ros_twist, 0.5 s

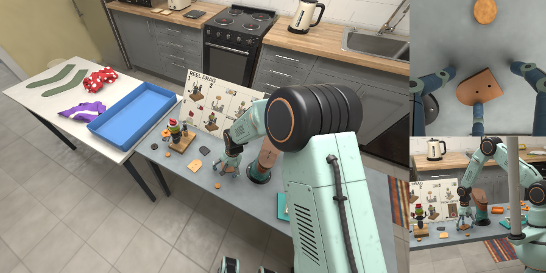R 438 213 784, 2 0 -100, 69 72 1, 84, tips 0 -45 146, 53 31 147, -37 23 148. Base. Camera 45 228 1517, 59 15 -79, 25 -97 0

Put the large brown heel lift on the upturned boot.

twist: {linear: {x: 0.033, y: -0.027, z: 0.056}, angular: {x: -0.01, y: 0.00, z: 0.02}}
gripper: {position: 0.085}
thumb: {thumb_x: 0.000, thumb_y: 0.000, thumb_z: 0.000}
index: {index_x: 0.000, index_y: 0.000, index_z: 0.000}
middle: {middle_x: -0.007, middle_y: -0.002, middle_z: -0.005}
cmd_vel: {linear: {x: 0.000, y: 0.000}, angular: {z: 0.000}}
